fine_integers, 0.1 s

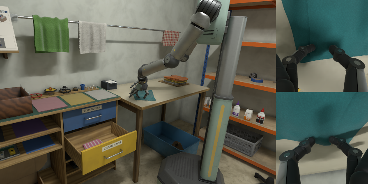R 575 -321 784, 17 -24 -96, 81 59 0, 28, tips 0 -24 145, 23 102 129, 0 22 147, -23 103 129. L 503 -90 782, 5 -31 -95, -98 -19 1, 28, tips 0 24 145, 23 -103 129, 0 -22 147, -23 -102 129. Base. Camera 102 1382 1286, 27 -92 -29, -95 -30 6
57506,-32054,78354,12976,25620,-1973,2827,0,-2379,14525,2303,10244,12917,0,2218,14659,-2303,10277,12878,50292,-8979,78190,22452,-18439,3533,2846,0,2404,14529,2303,-10288,12896,0,-2212,14685,-2303,-10235,12924,0,0,0

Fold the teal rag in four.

57505,-32033,78222,12976,25621,-1972,2841,0,-2371,14533,2303,10295,12956,0,2251,14695,-2303,10253,12817,50297,-8971,78081,22451,-18440,3532,2874,0,2470,14538,2303,-10241,12870,0,-2276,14695,-2303,-10299,12868,20,16,2
